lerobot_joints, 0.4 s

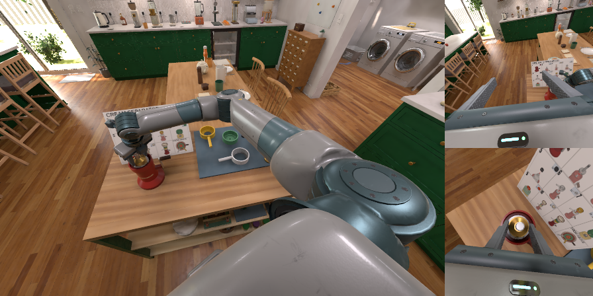R joints 78 19 -87 96 -122 76 57, 683 20 182, 38 16 -91, 39 -92 0, 56. L joints 87 69 -38 133 77 -85 -136, 562 324 616, 85 -23 -47, -28 -96 -3, 128. Torso joints 778. Base. Head -36 48. Camera 119 -44 721, 54 -39 -75, -59 -81 0
{"right_j1.pos": 77.7, "right_j2.pos": 18.5, "right_j3.pos": -87.2, "right_j4.pos": 96.4, "right_j5.pos": -122.1, "right_j6.pos": 76.2, "right_j7.pos": 57.0, "right_grip.pos": 44, "left_j1.pos": 87.1, "left_j2.pos": 68.6, "left_j3.pos": -37.8, "left_j4.pos": 132.5, "left_j5.pos": 76.9, "left_j6.pos": -84.9, "left_j7.pos": -136.2, "left_grip.pos": 100, "t1.pos": 777.7, "forward.pos": 0.0, "left.pos": 0.0, "turn_left.pos": 0.0, "pan.pos": -35.9, "tilt.pos": 48.1}

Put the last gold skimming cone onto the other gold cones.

{"right_j1.pos": 77.8, "right_j2.pos": 18.5, "right_j3.pos": -87.1, "right_j4.pos": 96.6, "right_j5.pos": -121.9, "right_j6.pos": 76.4, "right_j7.pos": 57.1, "right_grip.pos": 55, "left_j1.pos": 87.1, "left_j2.pos": 68.5, "left_j3.pos": -37.8, "left_j4.pos": 132.5, "left_j5.pos": 76.9, "left_j6.pos": -84.9, "left_j7.pos": -136.2, "left_grip.pos": 100, "t1.pos": 777.7, "forward.pos": 0.0, "left.pos": 0.0, "turn_left.pos": 0.0, "pan.pos": -35.8, "tilt.pos": 48.0}
